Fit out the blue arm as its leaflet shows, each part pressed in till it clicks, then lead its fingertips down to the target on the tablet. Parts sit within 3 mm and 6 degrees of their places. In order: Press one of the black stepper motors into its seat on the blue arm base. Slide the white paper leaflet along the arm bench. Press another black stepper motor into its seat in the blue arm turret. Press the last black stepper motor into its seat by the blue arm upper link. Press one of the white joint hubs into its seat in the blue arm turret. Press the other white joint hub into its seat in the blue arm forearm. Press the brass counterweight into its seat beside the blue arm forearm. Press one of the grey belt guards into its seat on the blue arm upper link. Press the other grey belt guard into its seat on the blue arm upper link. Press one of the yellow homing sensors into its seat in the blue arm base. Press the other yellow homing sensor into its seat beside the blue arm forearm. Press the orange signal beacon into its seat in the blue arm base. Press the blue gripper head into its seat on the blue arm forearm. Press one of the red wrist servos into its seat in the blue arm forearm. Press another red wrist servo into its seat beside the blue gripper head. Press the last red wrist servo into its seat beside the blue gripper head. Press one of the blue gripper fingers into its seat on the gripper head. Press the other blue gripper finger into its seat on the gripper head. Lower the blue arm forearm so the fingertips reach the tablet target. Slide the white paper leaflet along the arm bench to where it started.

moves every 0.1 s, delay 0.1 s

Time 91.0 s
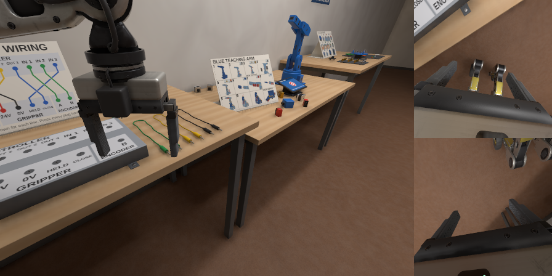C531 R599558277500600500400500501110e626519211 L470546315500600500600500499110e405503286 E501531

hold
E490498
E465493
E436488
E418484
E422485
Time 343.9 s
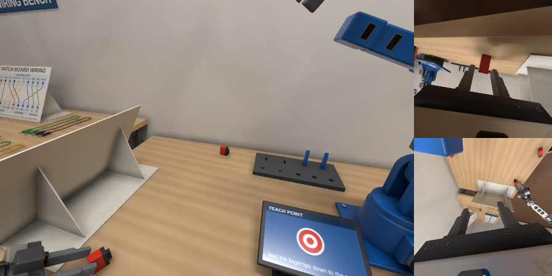C525 R536482338448578534492535407062e596492281 L439601313563550559432500573037e370544223 E490525

L505509505e501501511
Le500499504
hold
L500500499500500500472
hold
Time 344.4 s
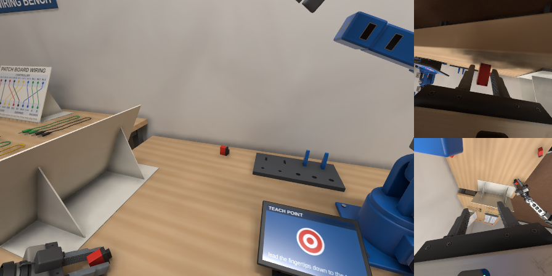C525 R536482338448578534492535407062e596492281 L442605315563550559432500573037e371545229 E490525

hold
hold
hold
L499497500
L499494500
L500491500
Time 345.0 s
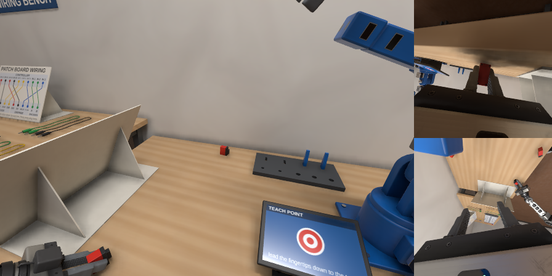C525 R536482338448578534492535407062e596492281 L441604315563550559432500573019e371545228 E490525

L500490500
hold
L500498500
hold
hold
R493502493502497498500 L502490500500500499500
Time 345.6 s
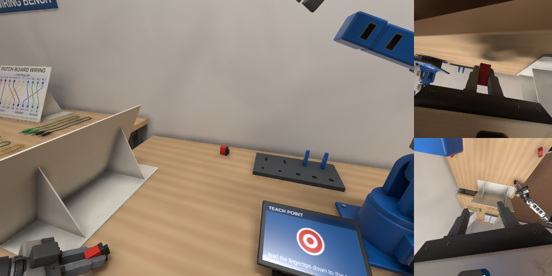C525 R536482338448578534492535407062e596492281 L441601315563550559432500573019e371543227 E490525

R485505487503495497500 L504479501500499497500
R483508485502494501500 L510465501499497493500
R485510487499494505500 L517454503497494487500
R492507492e506507501 L523445505494494482500e500485503
Re503501498 L526440507491494480500e501482510
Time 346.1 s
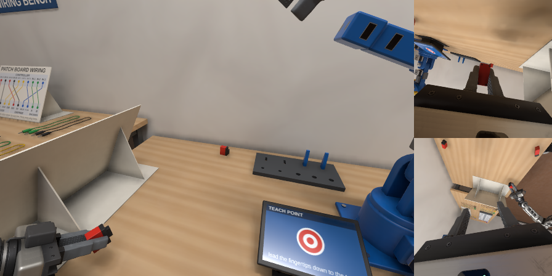C525 R529485332443576531499537407062e598494281 L447584316566543562428512568019e370540226 E490525

R499500499 L527439510485495480500
L527441513479496482500
R500500500500500501500 L520447517476494487500
L512454518475493493500
L505463516479491498500
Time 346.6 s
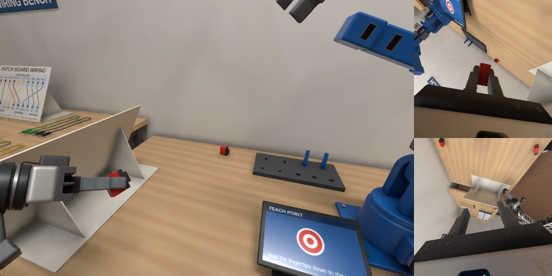C525 R528485331443576531499537407062e599494281 L459554323572542555431553549019e372528236 E490525

L500472513484491501500e513467515
L498479510489492502500e511472509
L498484507492493502500e509480506
L499492504495495502500
hold
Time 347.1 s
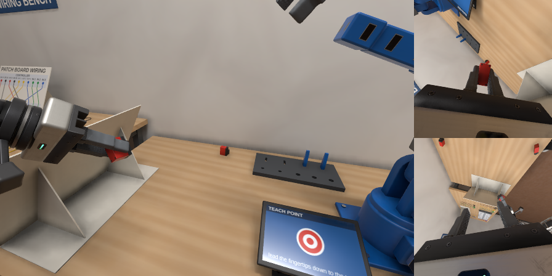C525 R528486331443576531499537407062e599495281 L459542328563557553425561525019e378513243 E490525

L500500500500500500500
hold
B500500499
B500500495
B500500487
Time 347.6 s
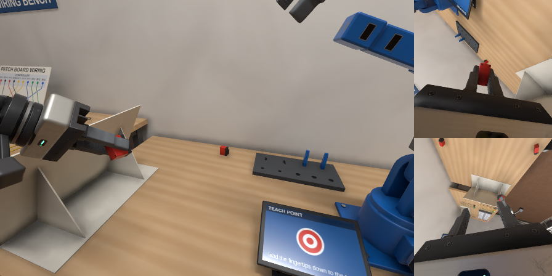C525 R528485331443576531499537407062e599495281 L459542329563557553424561524019e379512244 E490525

B500500476
R501500500 B500500466
B500500458
R501500500 B500500450
R501500500 L501500501 B500500442
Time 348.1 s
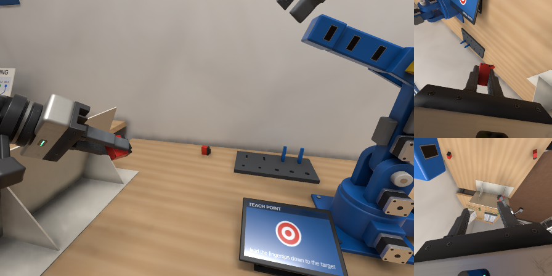C525 R529485331443576531499537407062e598495283 L459542329563557553424561524019e378512241 E490525

B500500435
B500500430
B500500425
B500500421
R501500500 B500500419
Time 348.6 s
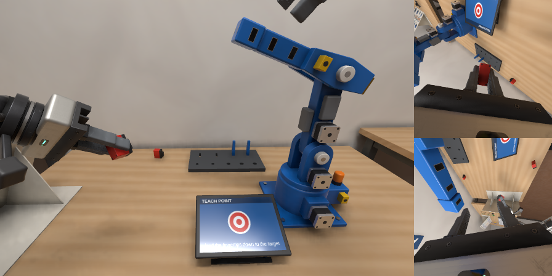C525 R529485331443576531499537407062e597495284 L459542329563557553424561524019e378512240 E490525

B500500418
B500500418
B500500419
B500500421
B500500425
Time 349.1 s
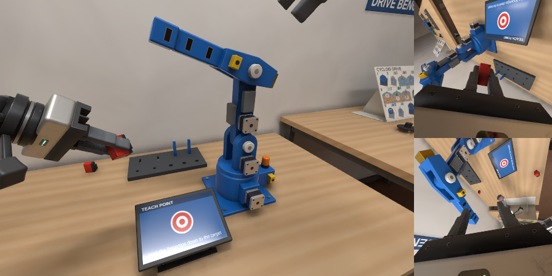C525 R529485331442576531499537407062e599495281 L459542329563557553424561524019e379512244 E490525

B500500430
B500500436
R499500500 B500500442
B500500450
B500500458
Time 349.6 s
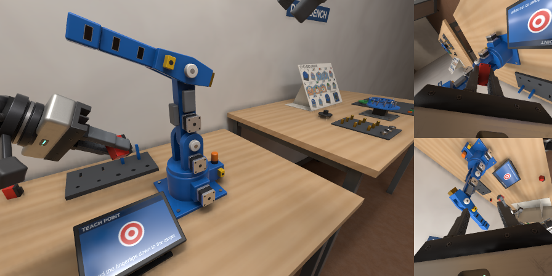C525 R529485331442576531499537407062e598495283 L459542329563557553424561524019e378512242 E490525

L499499499 B500500467
R499500500 B500500477
B500500487
L499500500
R499500500
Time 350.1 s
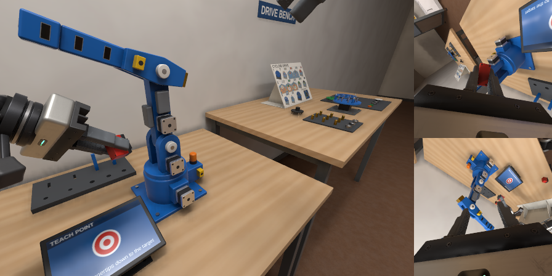C525 R529485331442576531499537407062e599495281 L459541329563557553424561524019e379512244 E490525

hold
hold
hold
L501493504501499496500
L502485508502498490500
L502479511503496482500
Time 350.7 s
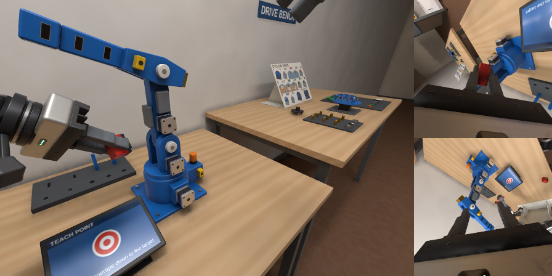C525 R528485331443576531499537407062e599495281 L459541329563557553425561524019e379512244 E490525

L502476513503494474500
L503475513504492469500
L503474512505491467500
L503474510505490467500
L501475510504489467500
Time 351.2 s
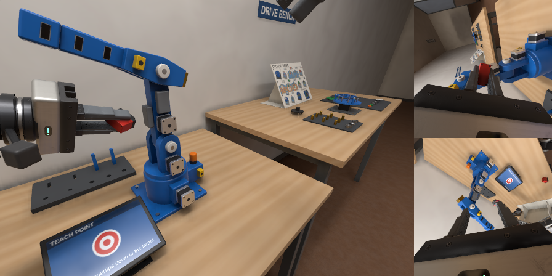C525 R528485331443576531499537407062e599495281 L461528336574519564459588522019e375522243 E490525

L500476509504489466500
L499477508504489466500
L498477508503488467500
L498477507503487467500
L498478506504486467500
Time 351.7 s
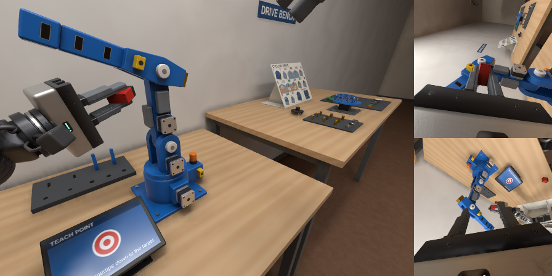C525 R528485331443576531499537407062e599495281 L461515340556472578512596525019e376533249 E490525

L496480506504486467500e519511535
L495481506503486468500e526508539
L495481505503485468500
L494483505502484468500
L493484505502484469500
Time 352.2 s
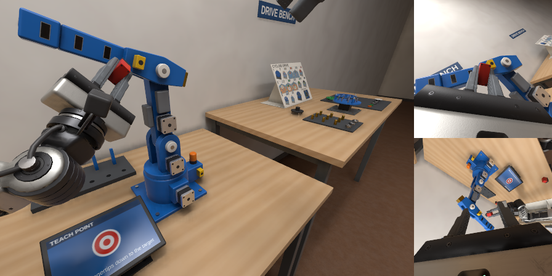C525 R528485331443576531499537407062e599495281 L459504343510447584556573539019e388539268 E490525

L493487505502484471500e544505536
L493489506502485473500
L492492508502489480500
L491495509501492487500
L493497505500496494500
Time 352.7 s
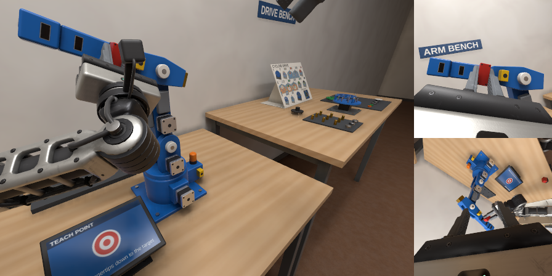C525 R528485331443576531499537407062e599495281 L455499346464451579572540557019e408543285 E490525

L498499501500499498500
hold
hold
hold
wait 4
L498499501
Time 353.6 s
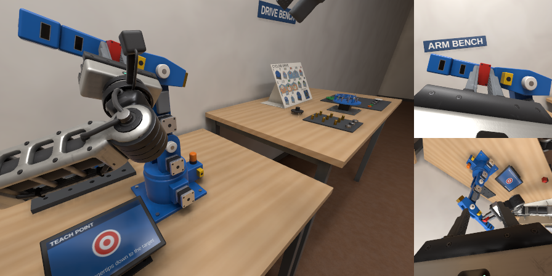C525 R528485331443576531499537407062e599495281 L453498348456453577572534561019e410543286 E490525

L497499503499499500500
L496500505
L497500505
L496500504
L496500503
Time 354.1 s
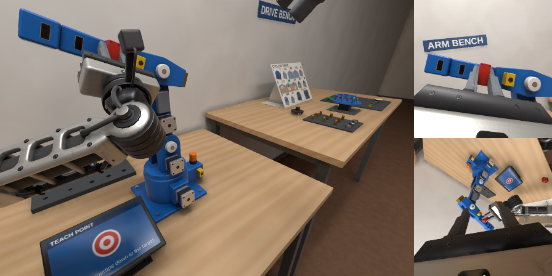C525 R528485331443576531499537407062e599495281 L452498350456454577571534561019e410543286 E490525

L497500503
L497500503
L497500503
L498500502
hold
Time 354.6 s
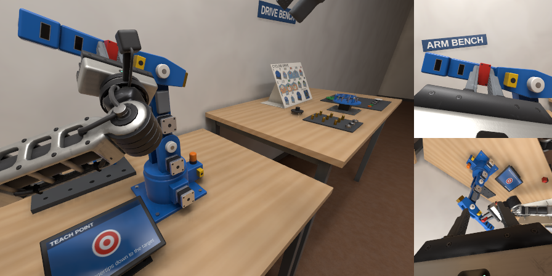C525 R528485331443576531499537407062e599495281 L450498351456454577571534561019e409543286 E490525

hold
L496500504
L493500507
L491500509
L490500511
L493500508
L495500505e499495500
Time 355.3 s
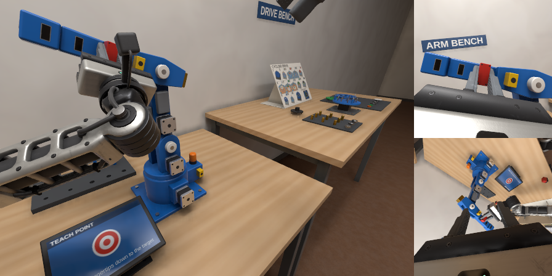C525 R528485331442576531499537407062e599495282 L450498352457453577572534561019e409544286 E490525

L496500504
hold
hold
L498500501
L500500499
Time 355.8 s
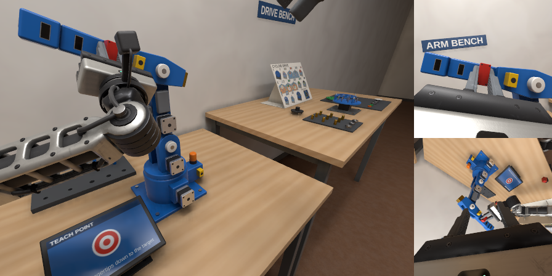C525 R528485331442576531499537407062e599494281 L450498352457453577571534561019e409542285 E490525

hold
hold
L501500499499499499510
L501500498499499499507
hold
L500500500
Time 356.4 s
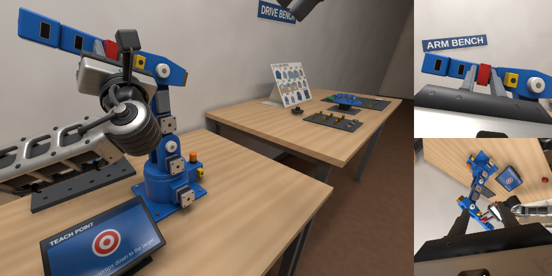C525 R528485331443576531499537407062e599494281 L450497351456454577571534561027e409542286 E490525

hold
hold
hold
E509499
E532495
E564489
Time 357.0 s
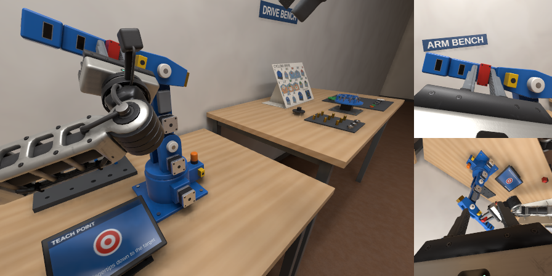C525 R530485331443576532498537407062e600495279 L453497352457454578572534560026e410542287 E491525

E591485
E600483
E588485
E557490
hold
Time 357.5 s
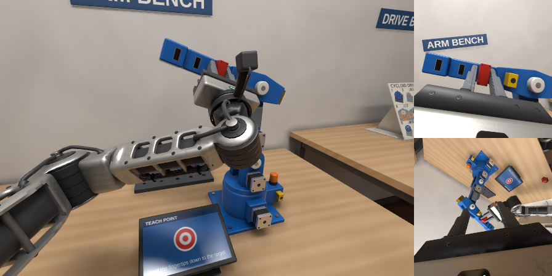C520 R572487307462576553458537417062e612496231 L511499360494454589591534523026e445544319 E516521

hold
hold
hold
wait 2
L501502492
L502504483
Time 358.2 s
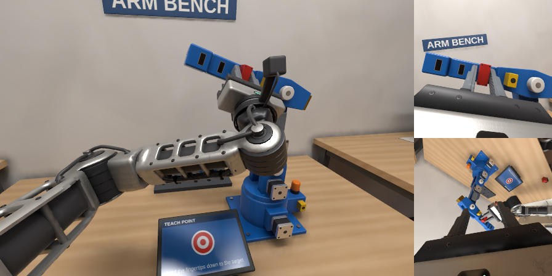C520 R576487303466576555453537420062e612496224 L519499359500454589592534518026e451544323 E520520

L503505478
L501505478
L494511484
L484518494498499500500e486506500
L472527507494499498500
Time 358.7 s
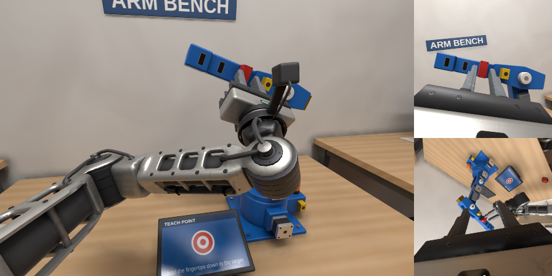C520 R576487303466576555453537420062e612496224 L519503349500454589592534517026e452546322 E520520

L463534516491500496505
L457539523488500495500
L454540527486500495504e450516489
L453540528486500495500e449512485
L453539528486500494504e450510481
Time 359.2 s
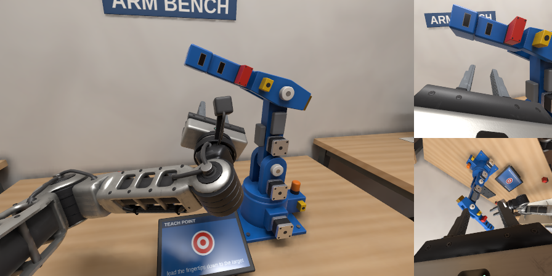C520 R576487303466576555453537420062e612497224 L499521358498471596594531512035e432555319 E520520

L454539529485500494500e451507478
L454538529485500494504e454501476
L454539529485499494500e456498475
L454539529485499494503e461493475
L454538529485499494500
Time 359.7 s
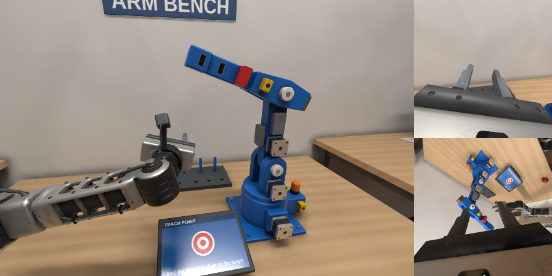C520 R576488303466576555453537420062e613497224 L474542373496498600597523505043e407558307 E520520

L453537529485499494504
L453537529485499494500
L453537528485499494503
L454537528486499494500
L454537528486499495505
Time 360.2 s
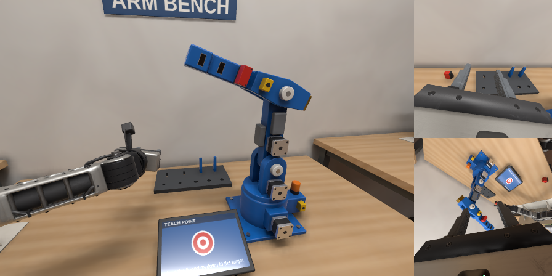C520 R576487303466576555453537420062e612497224 L449562389495525597599512502053e392553295 E520520

L454536528486499495500
L453536528487499495500
L454536529488499496500e503499504
L456536528488499497500
L459532527490499497500
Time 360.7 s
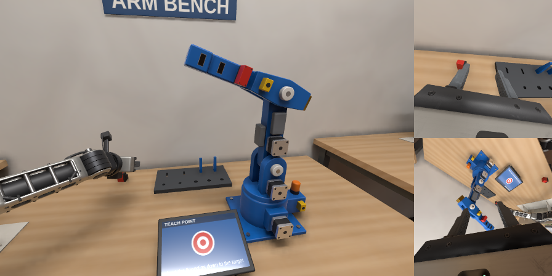C520 R576487303466576555453537420062e612497224 L427580402497546589600504502058e390552293 E520520

L465530525493499498500
L475523520
L486516514
L494508507
hold
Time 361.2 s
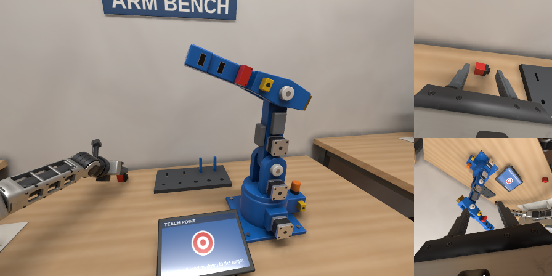C520 R576487303466576555453537420062e612497224 L408595415498557582600500503058e397555300 E520520

L501501500
hold
hold
hold
L502505502499501500500
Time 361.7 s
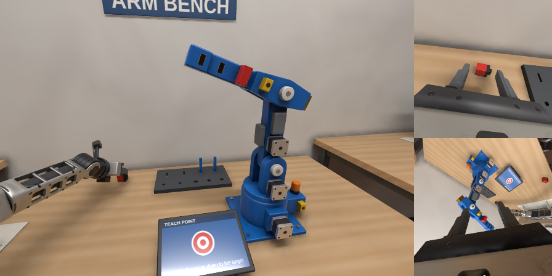C520 R576487303466576555453537420062e612497224 L408596416497557582600500503058e397555300 E520520

L503511505
L504517510
L502520512
L501518511
L500513509
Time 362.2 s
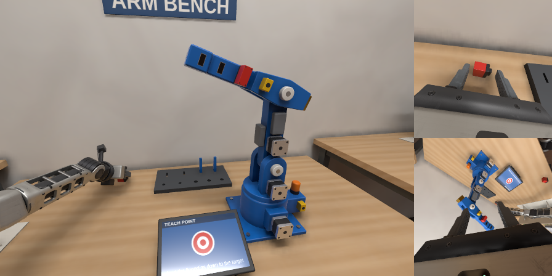C520 R576487303466576555453537420062e612497224 L409603420498558582600500502058e403559304 E520520

L500506506
L500502502
hold
L500500500500500500472
hold
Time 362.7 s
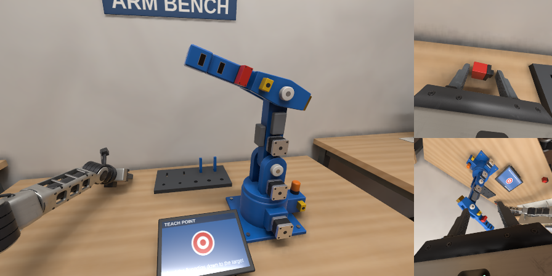C520 R576487303466576555453537420062e612497224 L409606422498558582600500502058e407560307 E520520

L500500500
hold
hold
L500497500
L500494500
L500490500
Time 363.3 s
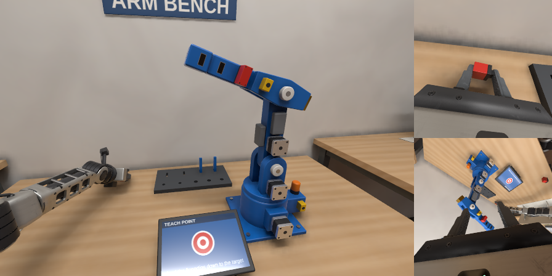C520 R576487303466576555453537420062e612497224 L409606422498558582600500502041e407560306 E520520

L500490500
L500493500
hold
hold
hold
R492504505503501500500 L502494499501502504500
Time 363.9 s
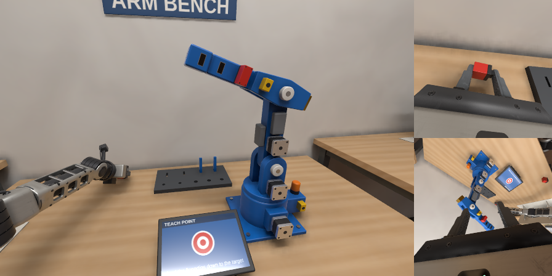C520 R576487303466576555453537420062e612497224 L409602422498558582600500502041e405559306 E520520

R484510512507501499500 L506488497502504508500
R474517521513502496500 L513483494504506513500
R465522529520503494497 L520480491506509517500
R456525532525501491500e502504500 L527475488508511522500
R452527532526498490500e498499505 L531469486512512526500e486493490
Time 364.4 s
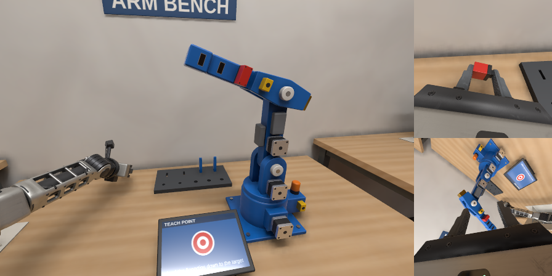C520 R566494311471566570453553430059e614499224 L414596420496553585598518494041e401557303 E520520

R449528529525494489500 L535465485515512527500
R448529526523491488496 L536463485518512527500
R448528523521488489500 L537462484520511526500
R449526521519487490500 L537460482522510525500
R451525519516486491500 L538459481524509524500
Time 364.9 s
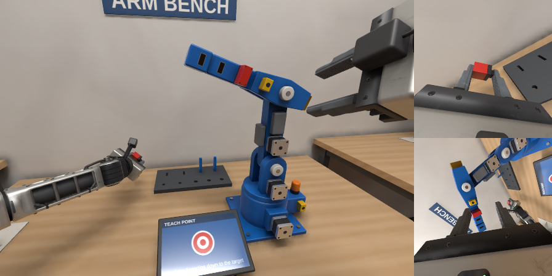C520 R540509326472536589473586457055e611499233 L432577411496524597575565487041e395555298 E520520

R452524517514485493500e488513539 L538459479525509523500
R452524518513484494500 L539460477526509523500
R454523519512484495500 L540460475526508522500
R464517518508488498500 L540461473527508521500
R477510515504493499500 L540462470528508520500e503501503
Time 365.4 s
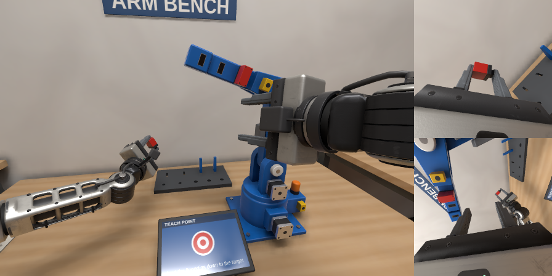C520 R516520335453520586493596474055e604507254 L451558401509484598544589510041e395558297 E520520

R489504509 L540465468528509520500
R497501503501499500500 L541466466528509520500
L541469464528508519500
L540472462529508519500
R500500501 L539476461528509519500
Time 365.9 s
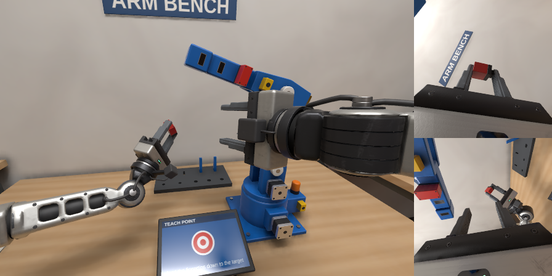C520 R508524340445515582497598480055e601511260 L475537382538444574513582555041e397559299 E520520

L538478460528510519500
L537481459528510520500e502488506
L536486459527509520500e502486506
L532489462525508518500
L528493467523508517500
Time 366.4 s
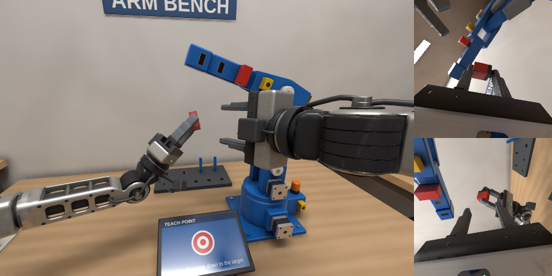C520 R508524340445515582497598479055e601511260 L493527363567435537502551586041e398555301 E520520

L520496475518506513500
L512498484512504509500
L506500492506503505500
hold
L500500500
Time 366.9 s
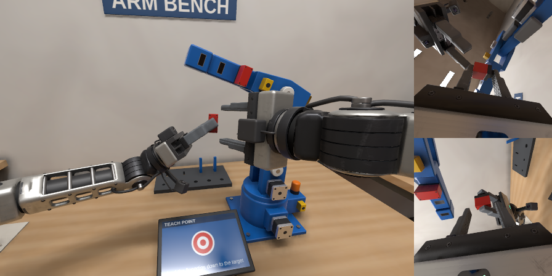C520 R508524340446515582497598480055e601512260 L504525349584446508504521598041e399550303 E520520

hold
R499500500
R496501505
R493502511
R489504517
R487505519
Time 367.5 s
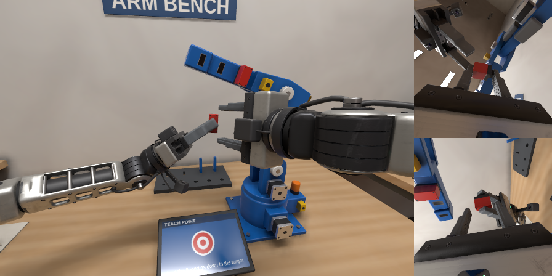C520 R506525342446515582497598480055e599512262 L504525349584446508504521598041e399550303 E520520

R488504518
R491502514500501500500
R495501507
hold
R500500500
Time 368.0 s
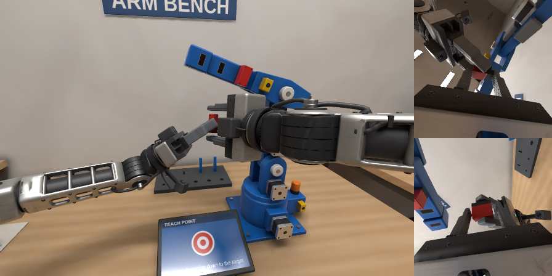C520 R501526350446516583497598479055e593513268 L504525349584446508504521598041e399550303 E520520

R500500500500500500473
hold
hold
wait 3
L500500500500500500510
hold
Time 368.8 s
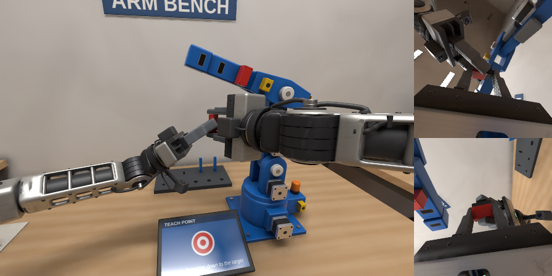C520 R501526350446516583496598479039e593513268 L504525349584446508504521598041e399550303 E520520

hold
hold
L497502499
L490506499
L484510499
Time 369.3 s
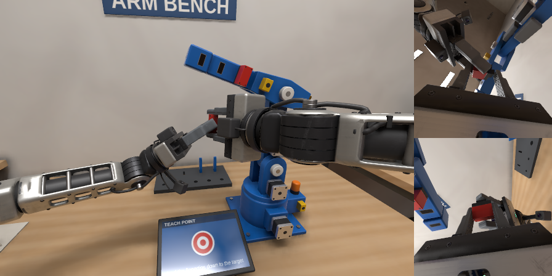C520 R501526350446516583496598479039e593513268 L503526349584446508504521598051e399550303 E520520

L481512498
L479513504499498499500
L477512514498497498500
L476514525495495496500
L476516533492492493500
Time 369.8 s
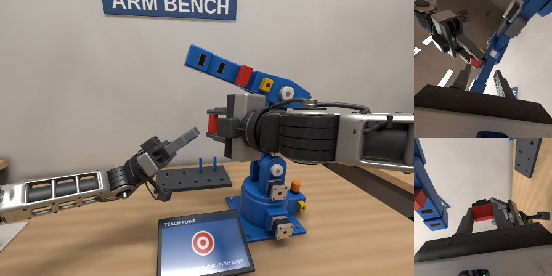C520 R501526350446516583497598479039e593513268 L492532352583445512501523597051e394550298 E520520

R500495501501499502500 L479517532491491491500
R501487502502498504500 L484514524492493492500
R502476503504496508500 L490510514495495495500
R503465502508493514500
R507457501510491518500 L499501501
